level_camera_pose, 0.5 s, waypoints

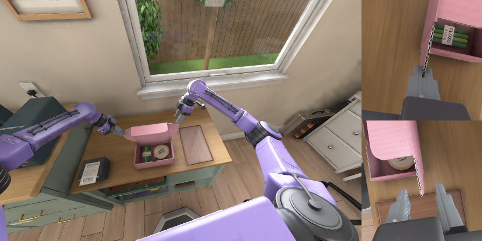R -16 508 471, -44 90 -8, -19 0 98, 38. L -342 569 411, 43 90 8, 19 0 -98, 2. Base. Camera 751, 0 75 67, 100 0 0
R496627368456590492481500598038 L414642353543590508519500402002 B500500500

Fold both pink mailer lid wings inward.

R501633370457590492481500598038 L414642353543590508519500402000
